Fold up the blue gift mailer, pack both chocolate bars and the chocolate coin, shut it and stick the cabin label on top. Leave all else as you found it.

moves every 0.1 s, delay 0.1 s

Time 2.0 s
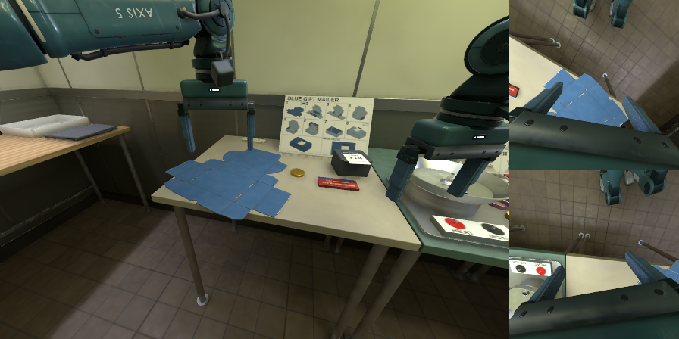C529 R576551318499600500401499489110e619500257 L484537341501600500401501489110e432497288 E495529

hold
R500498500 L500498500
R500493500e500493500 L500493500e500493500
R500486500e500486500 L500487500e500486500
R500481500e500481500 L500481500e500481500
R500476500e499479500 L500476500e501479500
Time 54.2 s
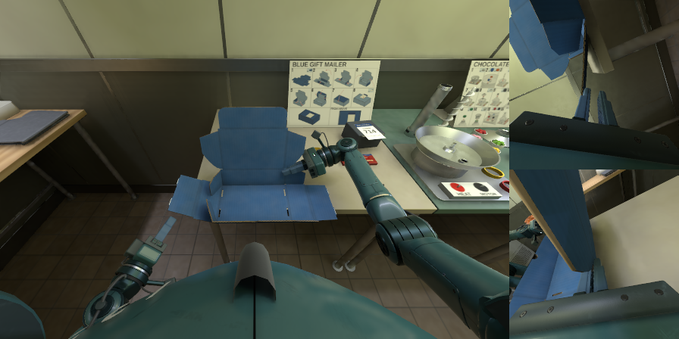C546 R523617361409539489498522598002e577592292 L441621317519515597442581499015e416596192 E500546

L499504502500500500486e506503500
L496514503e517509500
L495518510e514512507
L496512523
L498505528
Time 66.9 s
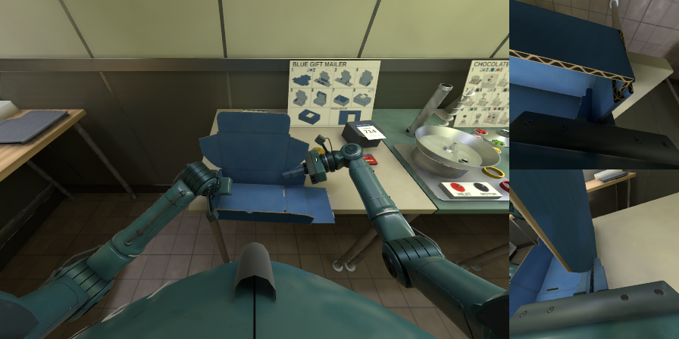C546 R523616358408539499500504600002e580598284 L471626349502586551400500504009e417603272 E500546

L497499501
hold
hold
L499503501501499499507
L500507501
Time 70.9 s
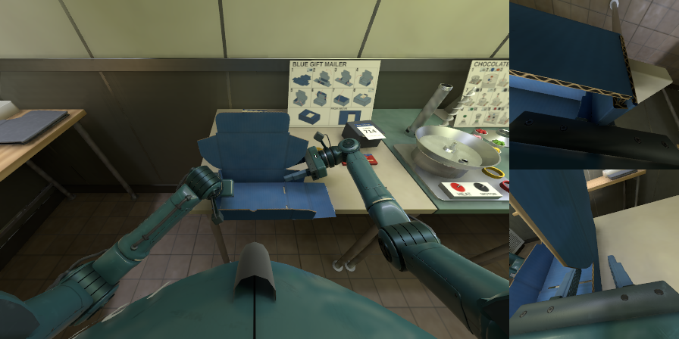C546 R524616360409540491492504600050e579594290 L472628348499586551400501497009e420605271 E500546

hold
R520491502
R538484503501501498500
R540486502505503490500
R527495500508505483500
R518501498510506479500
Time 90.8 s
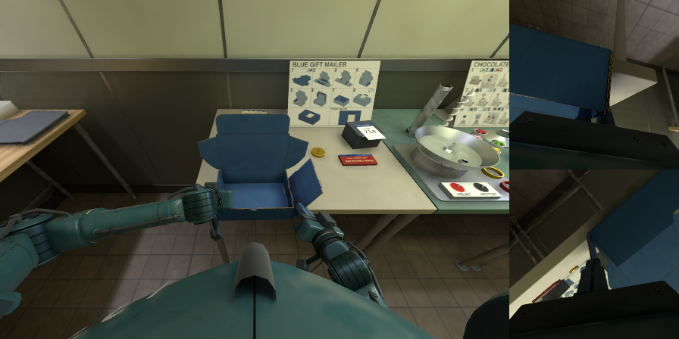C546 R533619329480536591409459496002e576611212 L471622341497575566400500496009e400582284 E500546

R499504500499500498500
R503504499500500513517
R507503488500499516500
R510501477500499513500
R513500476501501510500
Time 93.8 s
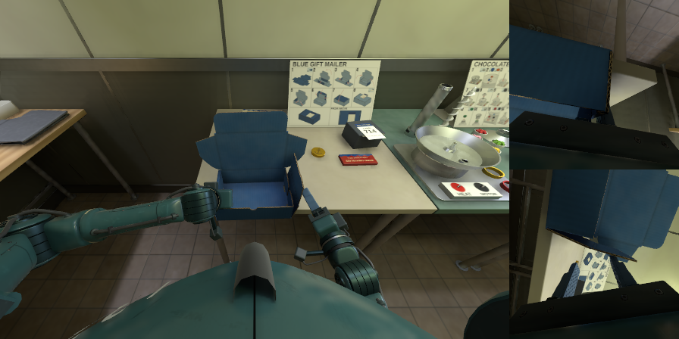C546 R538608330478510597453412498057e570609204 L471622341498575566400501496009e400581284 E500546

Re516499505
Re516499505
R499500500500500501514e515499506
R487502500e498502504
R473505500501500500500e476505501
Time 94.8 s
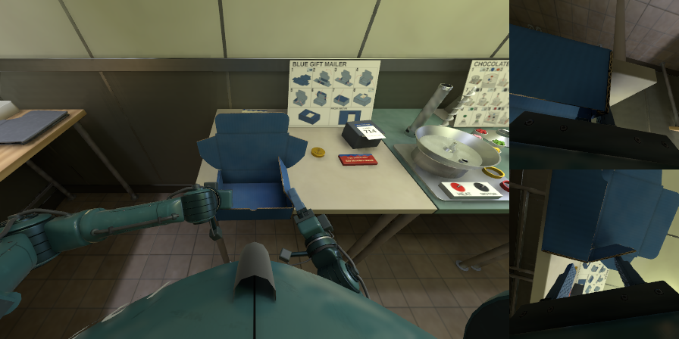C546 R530609330478509597454411497071e576610210 L471622341497575566400500496009e400581284 E500546

Re530497517
R499501500499500500507e532496520
R499502501503501499500e512499510
R498503502508503498500e481504492
R496506501510505498500e463506483
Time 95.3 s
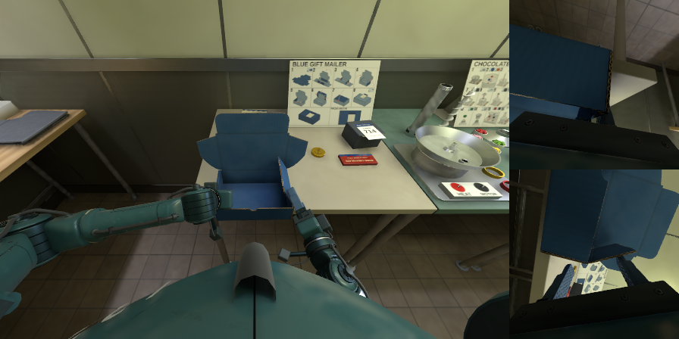C546 R529610330480504598453412494078e582610214 L471622341497575566400500496009e400581284 E500546

R495506500507503498500e471504488
R497504499503501499500
hold
hold
R499503509498500498500
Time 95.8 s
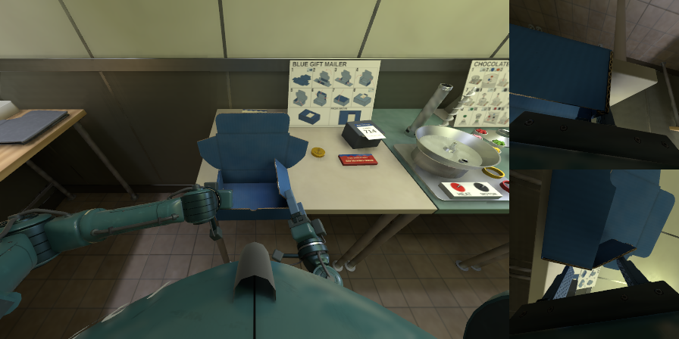C546 R528611330483497599452413489078e575611211 L471622341498575567400500496009e400581284 E500546

R498503518498501496500
R498503522498501495500
R498503521498501494500
R498503522499501493500
R497502521498500492497
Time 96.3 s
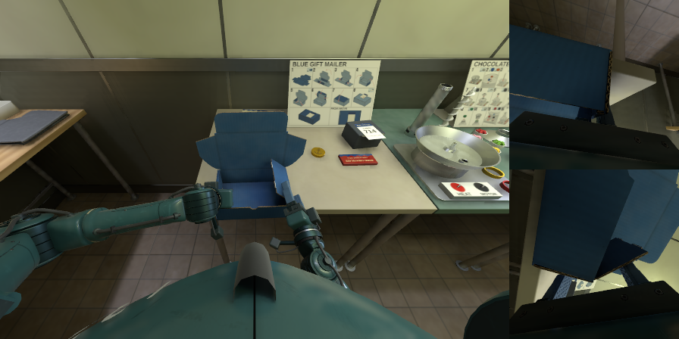C546 R527611341485500599445417491078e573614221 L471622342496575566400500494009e401582285 E500546

R496504513496500490500
R496506504494500487497
R496507500493500486500
R496507499492500486496
R496507499491499487500
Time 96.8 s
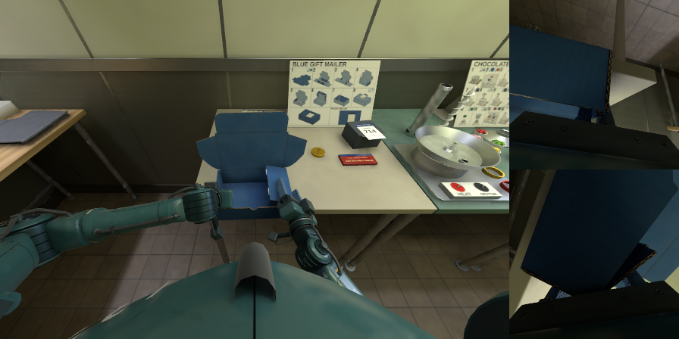C546 R525614344486513598428431499068e579614231 L471622341497575566400500495009e400582285 E500546

R497506499490499488495
R498505498489498489500e513496521
R499505498489498489496e512496521
R499506498489498490500
R499506498488498490494
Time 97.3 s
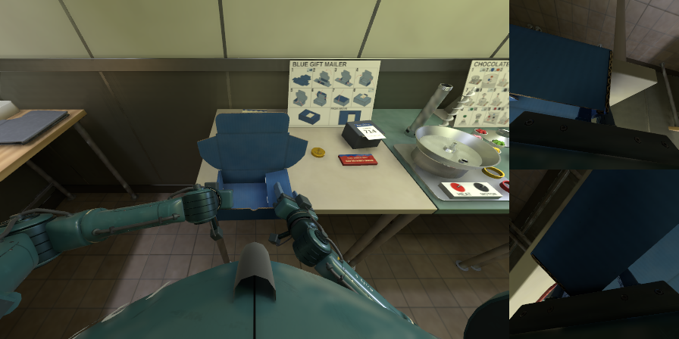C546 R524617343488534593415448508059e585613241 L471622341497575566400500496009e400582284 E500546

R500506500487498491500
R501506501487498491494
R501507502487497492500
R501506503486497492490
R503506504487497492492
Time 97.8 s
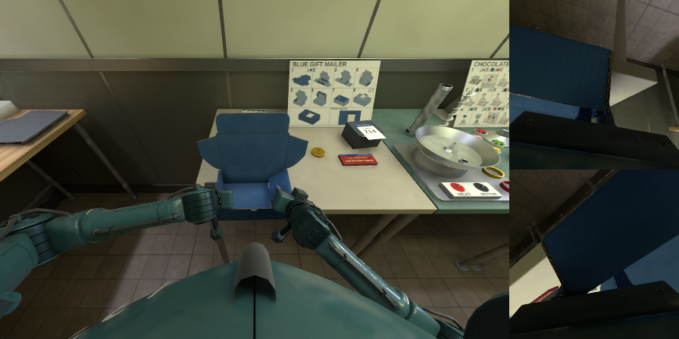C546 R524620343491557582407466513040e585611252 L471622341497575566400500496009e400582284 E500546

R502505505488496492490
R503505506488495492491
R503504507489495492500
R502502505493497495500
hold
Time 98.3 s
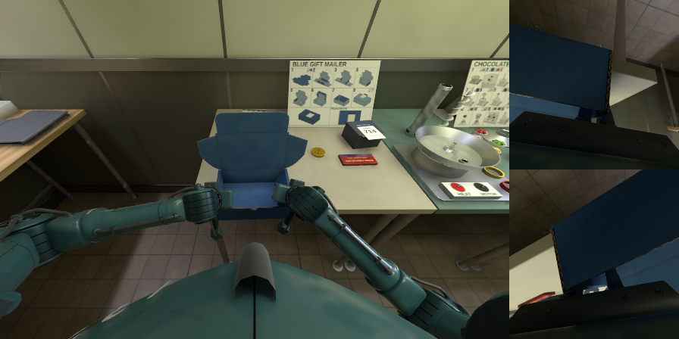C546 R525622345493572569402481510031e583609263 L472622341497575566400500495009e401582284 E500546

R502500501
hold
hold
hold
R501503504496497497500
R501506506491494494503
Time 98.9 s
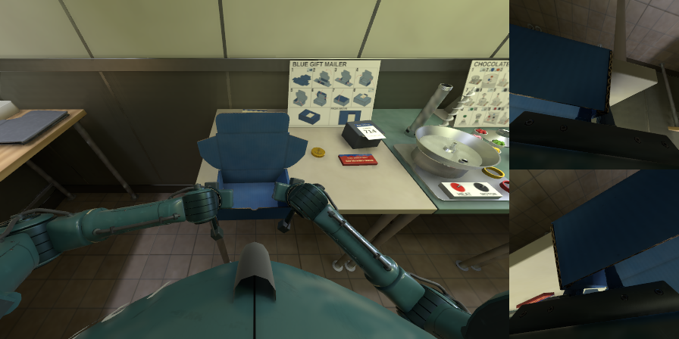C546 R525622346493574567402483509031e583608264 L472622342497575566400500495009e401582285 E500546

R500507508489492492500e499490524
R500507507489492492500
R500507506489492492500
R500507505489492493488
R502504504493495496500
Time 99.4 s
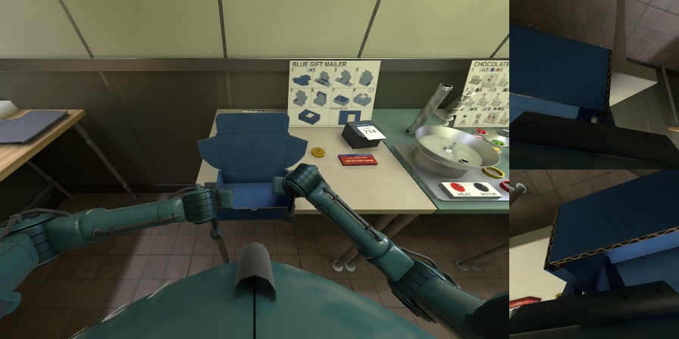C546 R524626349495587549400497495032e581604276 L471622341497575566400500496009e400582284 E500546

R507503502498499498478
R509502501500500499500
R508503501500500499490
R504503501500500499494
R504502501500501499494
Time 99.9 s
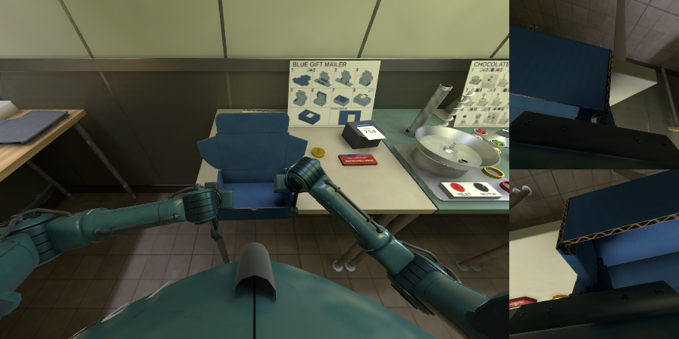C546 R526626349495588547400498493012e582603276 L472622341497575566400500495009e401582285 E500546

R504502501500501499494
R503502501500500499495
R503502501500500499495
hold
hold
hold
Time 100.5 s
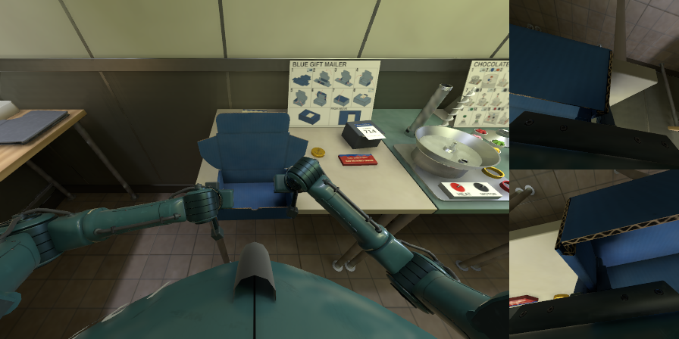C546 R527626349497588547400499494009e582603276 L472622341497575566400500495009e401582285 E500546

R502506501500500501507
R501509501
R501513501
R501516501500500500507
R501518500
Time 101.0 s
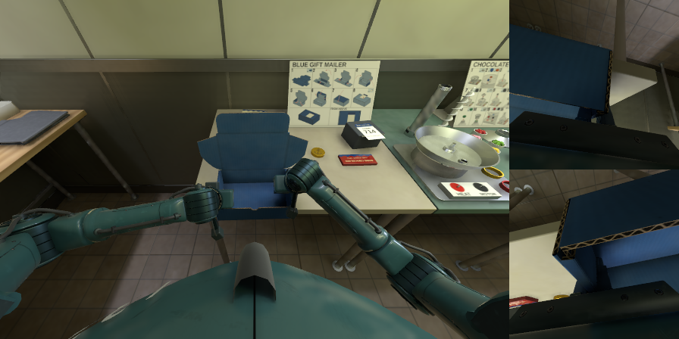C546 R527628350497588548400499494009e582603276 L472622342497575566400500495009e401582285 E500546

R501517500
R501516500500500500507
R501516500500500500500
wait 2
R501508500500500500506 L499500501500501499506
R501501503 L499500503
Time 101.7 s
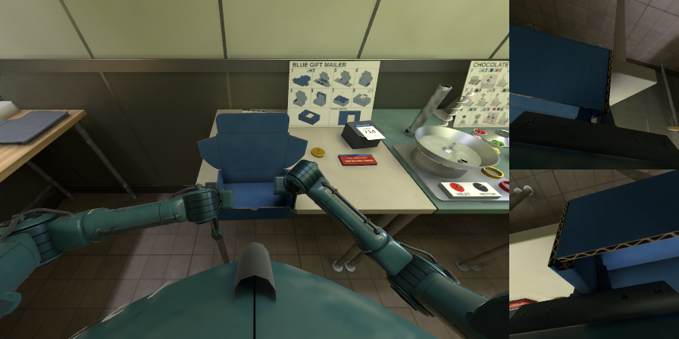C546 R527628350497588547400499494009e582603276 L472622342497575566400500495009e401582285 E500546

R501499516 L499500517
R501499531 L499499532500502500500
R501499538500501501500 L499499539
R501499539 L499500539
R501498539 L499500539501501499500e508492512
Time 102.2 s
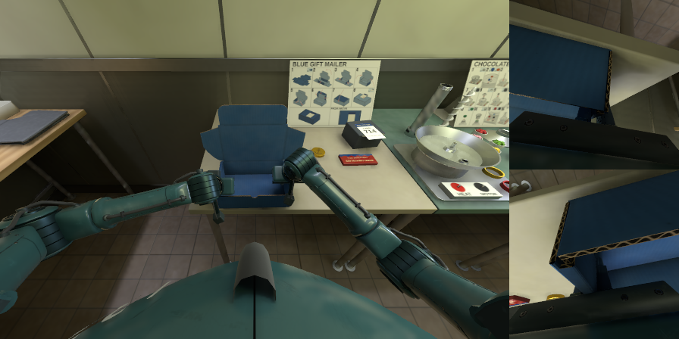C546 R526628364497589546400500495009e576599284 L471622356498575566400500497009e404580289 E500546

R501498539 L499500539
R501499539501501501500 L499499539
R501499538 L499499539500502500500
R501498538501501501500 L499500540
R501498539 L499500540
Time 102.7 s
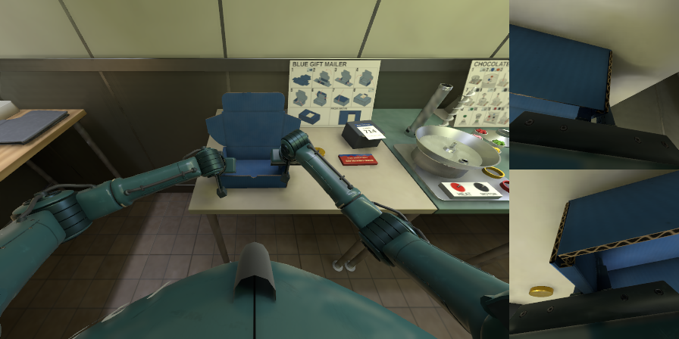C546 R526628384498589547400500497009e568591295 L471621377499575566400501498009e411577296 E500546

R501498539 L499500539e517492513
R501498537501501501500 L499500536501501500500e518491513
R500498523 L498500523
R501498509 L499500508
R501499502
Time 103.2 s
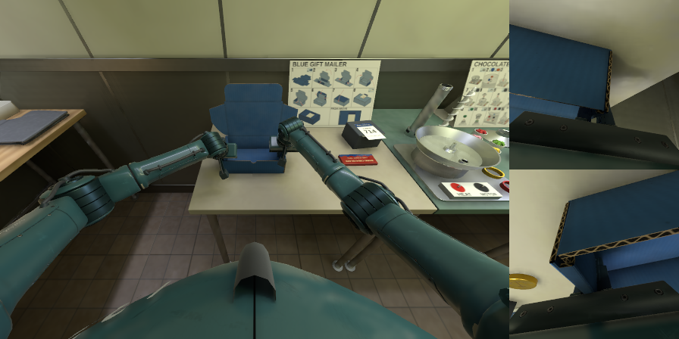C546 R526628397499588547400500497009e559581303 L471621391500575567400501499009e418574301 E500546

R501499501
hold
R501500501 L499501500
R501501501501500501524 L499502500500501500524
hold
hold
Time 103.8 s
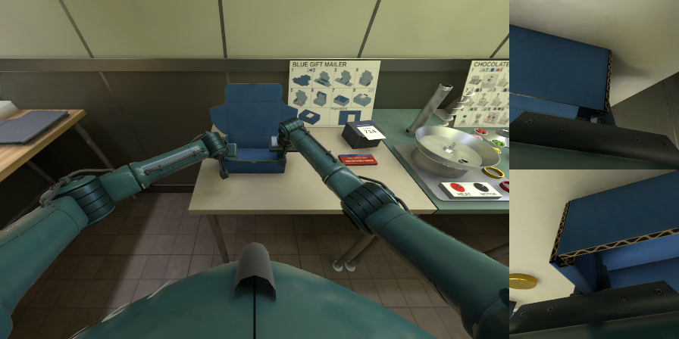C546 R527628398499588548400500497015e559581303 L471622391500574567400501499019e418574301 E500546

R499501500
hold
hold
R499497499 L500496499
R499476494 L500476493
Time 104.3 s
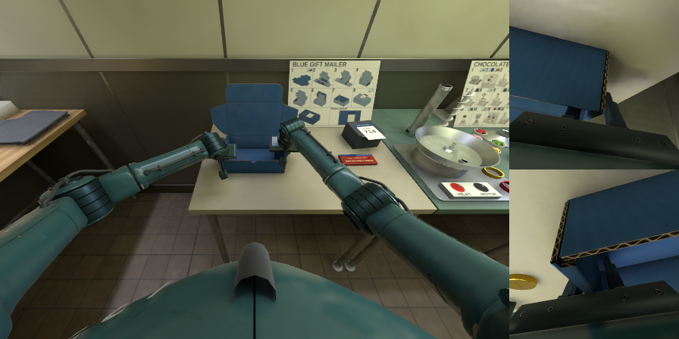C546 R526628398498588548400499497033e559581303 L471621391500574567400501500033e418574301 E500546

R500453488500500500500 L499454486
R501442485e516493504 L497448482
R504445486 L493454482499500500508
R513457488499500502500 L480470481497500500500e476484494
R524469489498500504503 L467484478495500500514
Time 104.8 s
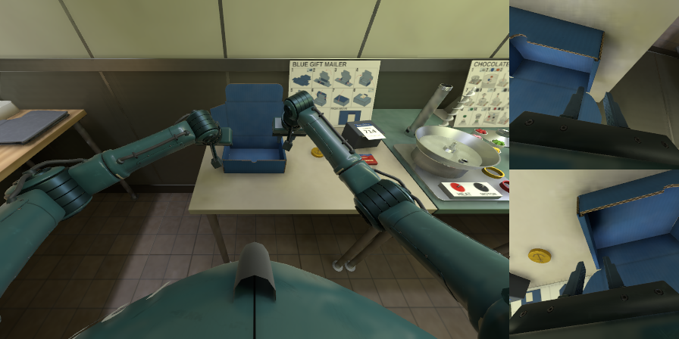C546 R529602391497588548400498497033e567579304 L467599382501575566400501500041e408566299 E500546

R539479490498500506500 L454494474493500500500
R550487491498500507500 L448498472493500500510
R557491491498501508500 L445500471493500501500
R556491489498501508500 L444500470492500501510
R550490482497501509500 L445500471492500500500e464483463
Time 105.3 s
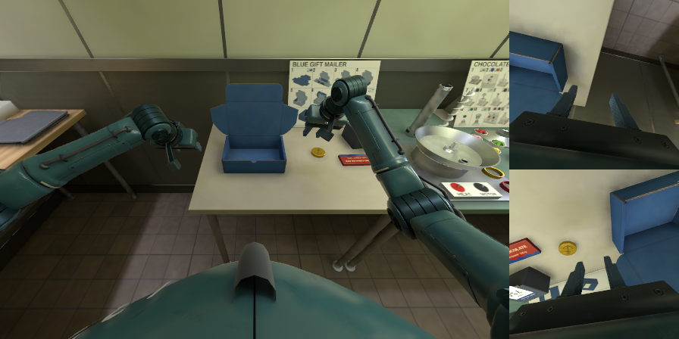C546 R555594386485588544401485498036e585580299 L440597367500583556400501500069e387561283 E500546

R542489474497500510504 L445501471492501500510
R525489461497500510500 L444501470492501501500
R507490451497501509500 L445500470493500501510
R494490444497501509500e526513468 L444499471493500500500
R487490441497501509503e535504464 L444500471492500500511
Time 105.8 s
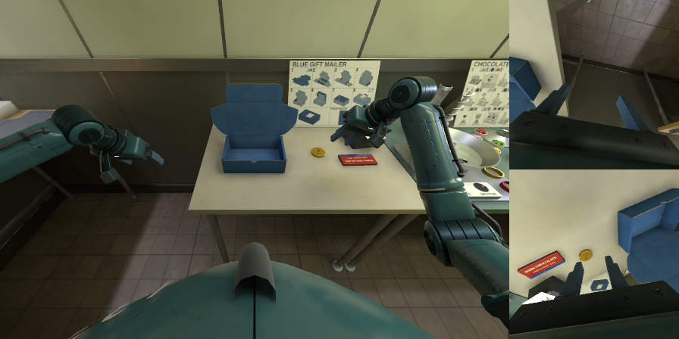C546 R566588364470587540406467501040e600586285 L411597351501589545400501501088e372551261 E500546

R485491440497500509500e539496462 L445500471492500500500
R484491440497500509500e531498463 L446500471492500501511
R483491440497500509500e524500463 L445500471493500501500
R484492444497500509500e522496464 L448499473493500500500
R490495465e515495477 L468500483
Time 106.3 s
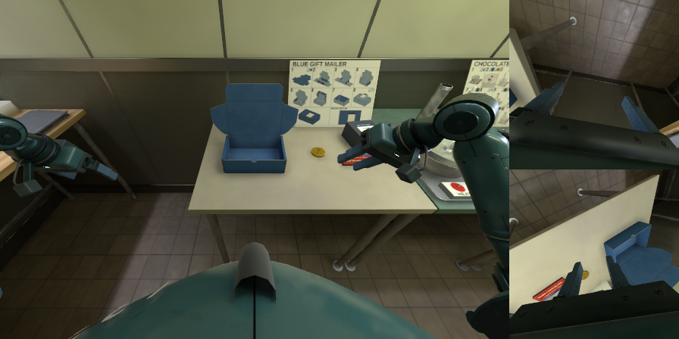C546 R559583333457582537412453503043e616585265 L382596335501594533400501501108e367541243 E500546

R496499487498500502500
L500501501499500501500
L500500501
R499500500
hold
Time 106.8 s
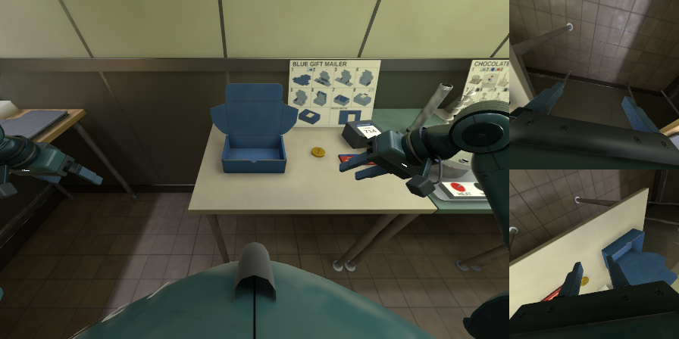C546 R557582329456582536413451504043e618584263 L379596334501595531400500501108e367541242 E500546

hold
hold
L500501500
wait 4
B500502498
B500504496
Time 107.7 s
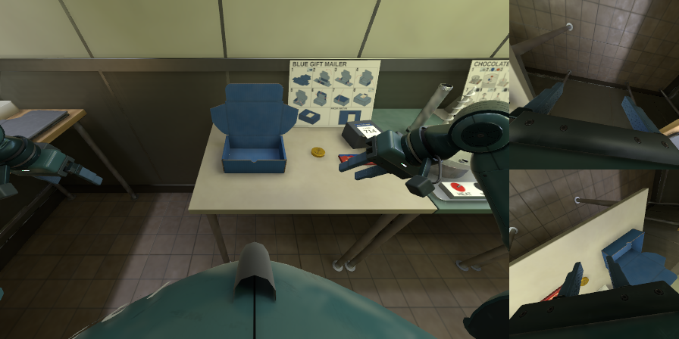C546 R557582329456582536413451504043e617584263 L378597334501595531400500501108e367541242 E500546

B500506493
B499507491
B499509489
B499511487
B500513484
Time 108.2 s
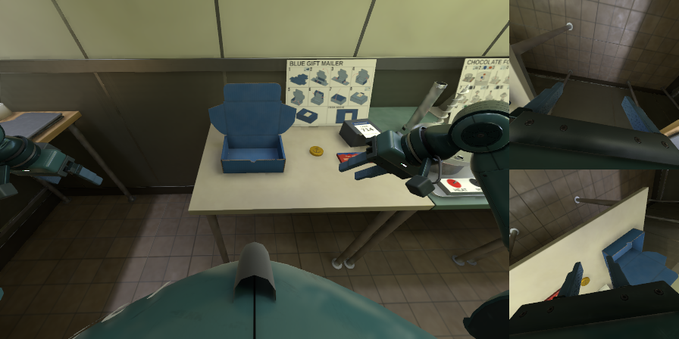C546 R557582329456582536413451504043e617584262 L378597334501595531400500501108e366541243 E500546

B500515482
B499517480
B499519479
B499520476
B499522474
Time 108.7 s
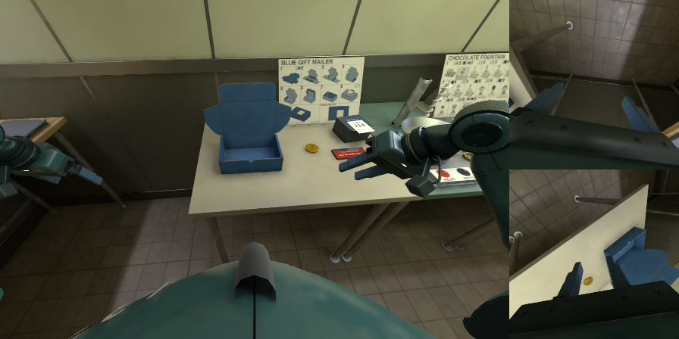C546 R557582329456582536413451504043e617584262 L378597334501595531400500501108e366541244 E500546

B499523472
B499525471
B499526469
B499528467
B499530465
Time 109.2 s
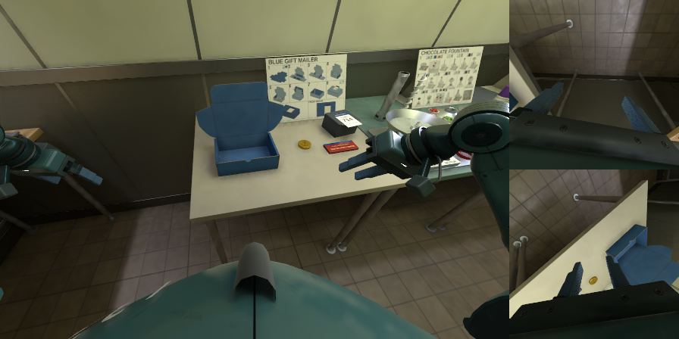C546 R557582329456582536413451504043e616584261 L379597334501595531400500501108e366541244 E500546

B499531464
B500532463
B500533461
B499534460
B499535458
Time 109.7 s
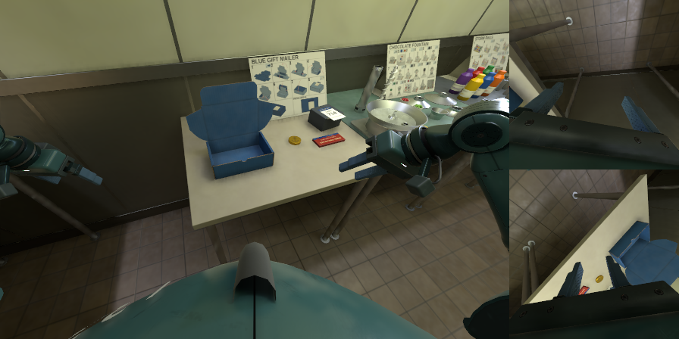C546 R557582329456582536413451504043e616584261 L379597334501595531400500501108e365541244 E500546

B499536457
B499537456
B499538455
B499539454
B499540453
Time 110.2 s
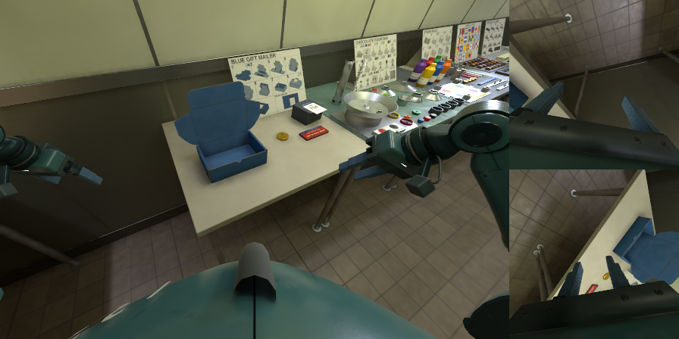C546 R557582329456582536413451504043e616584261 L378597334501595531400500501108e365541244 E500546

B500540453
B500540452
B499540452
B499541451
B499542451
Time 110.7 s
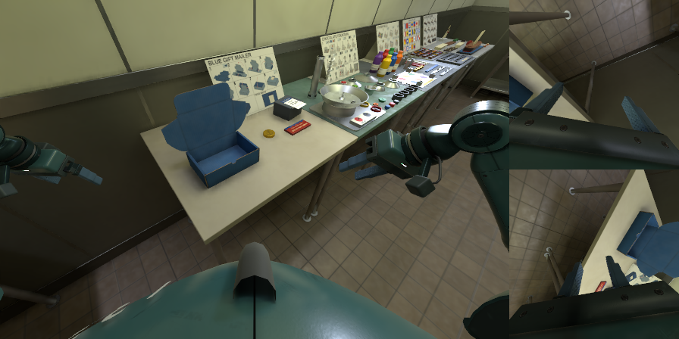C546 R557582329456582536413451504043e616584260 L378597334501595531400500501108e365541244 E500546

B499542451
B499542451
B500541451
B500541452
B499541452
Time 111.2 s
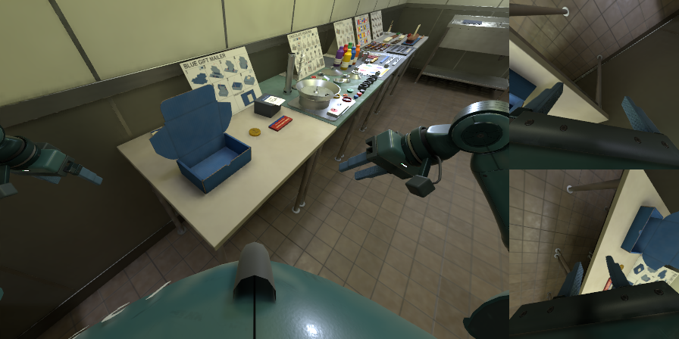C546 R557582329456582536413451504043e616584261 L379597334501595531400500501108e365541245 E500546

B499541452
B499540452
B499539453
B499539454
B499538455
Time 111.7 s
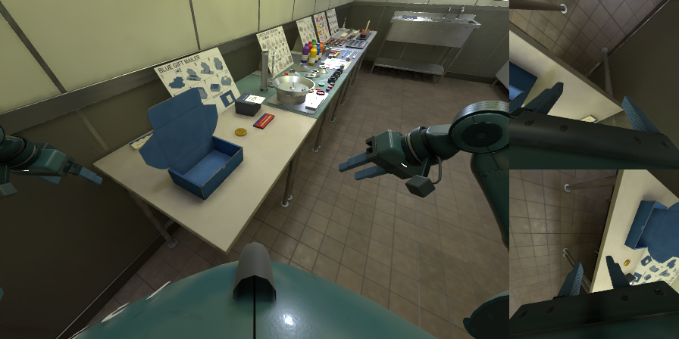C546 R557582329456582536413451504043e616584261 L379597334501595531400500501108e365541244 E500546

B499538456
B500537457
B500536458
B499534459
B499533459
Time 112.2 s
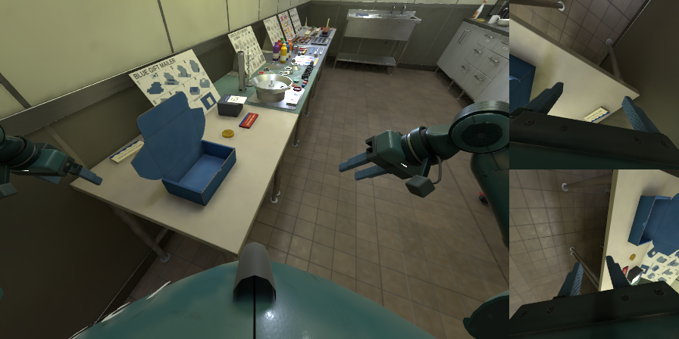C546 R557582329456582536413451504043e616584261 L379597334501595531400500501108e366541244 E500546

B499532461
B499532463
B499531465
B499529466
B499527467
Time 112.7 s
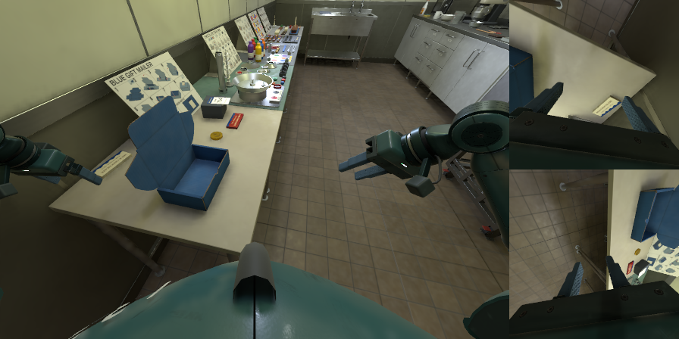C546 R557582329456582536413451504043e617584261 L379597334501595531400500501108e366541244 E500546

B499525469
B499525471
B499523473
B499521475
B499519477
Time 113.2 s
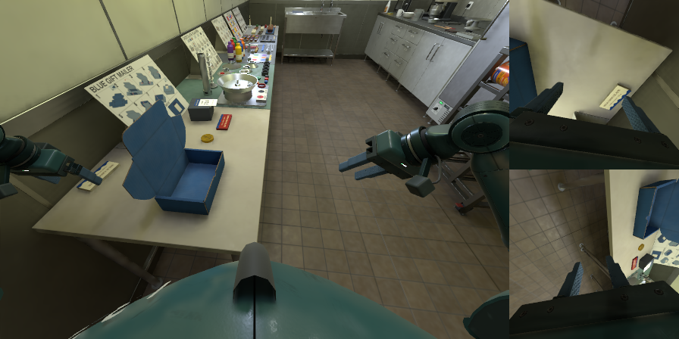C546 R557582329456582536413451504043e617584262 L379597334501595531400500501108e366541243 E500546

B500518479
B500516481
B499514483
B499512486
B499511488
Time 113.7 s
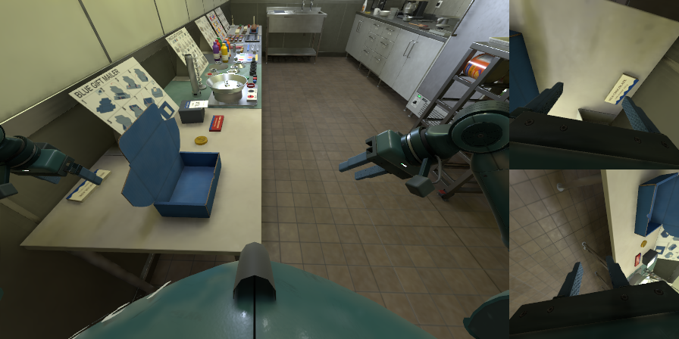C546 R557582329456582536413451504043e617584262 L379597334501595531400500501108e367541243 E500546

B500509490
B500507492
B500505494
B499503496
hold
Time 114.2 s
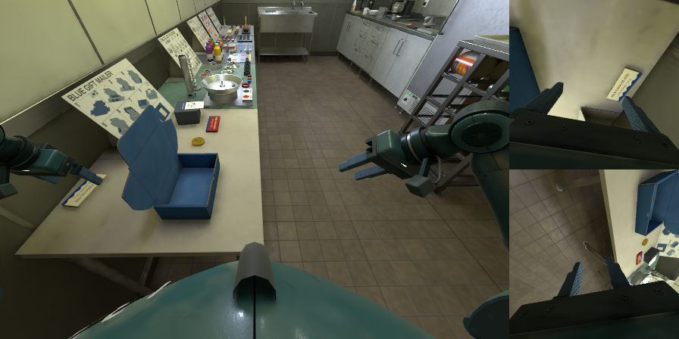C546 R557582329456582536413451504043e618584263 L379597334501595531400500501108e367541242 E500546

hold
hold
hold
hold
L484506512
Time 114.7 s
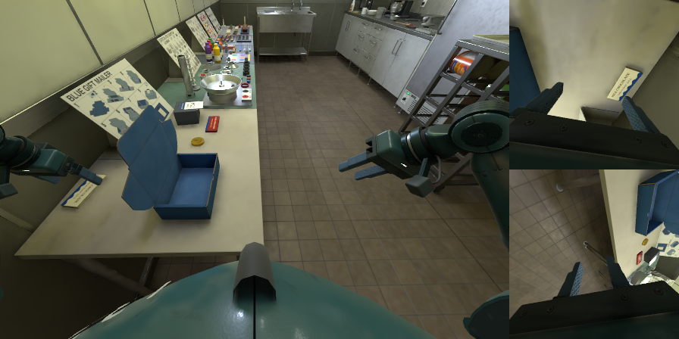C546 R557582329456582536413451504043e618584263 L379597334501595531400500501108e367541242 E500546

L468512525500499500500
L463516530
L466516527500499500500
L472519522
L478524517501499500500
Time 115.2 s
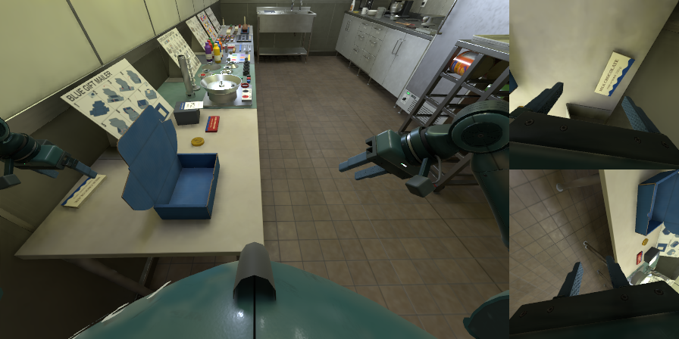C546 R557582329456582536413451504043e618584263 L362605347501595531400501500108e370548255 E500546

L487531510
L495533504
L499521501
L500507500
hold
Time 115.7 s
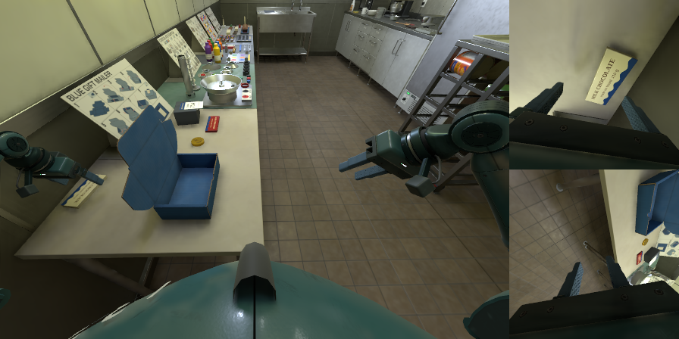C546 R557582329456582536413451504043e618584263 L358617349501595532400501499108e371553259 E500546

hold
L499517501
L498531502499501500500
L499530502
L499518501
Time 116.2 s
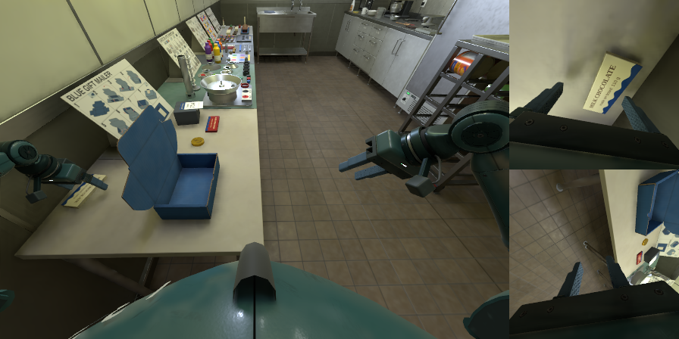C546 R557582329456582536413451504043e618584263 L358626350501595531400501500108e373557261 E500546

L500508500
hold
hold
L500500500500500500497
L500500500500500500497
L500500500500500500497
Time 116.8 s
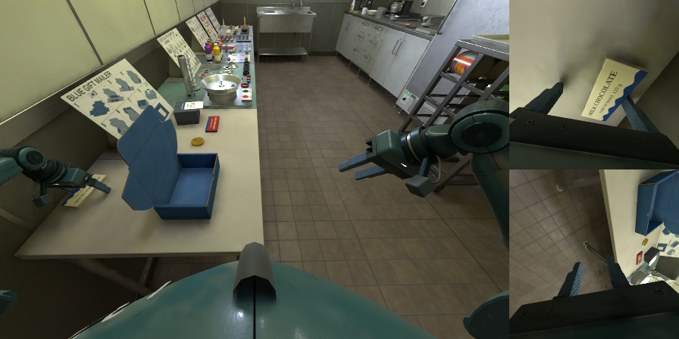C546 R557582329456582536413451504043e618584263 L358628350501595531400501500105e373558262 E500546

L500500500500500500497
hold
L500500500500500500497
hold
L500500500500500500497
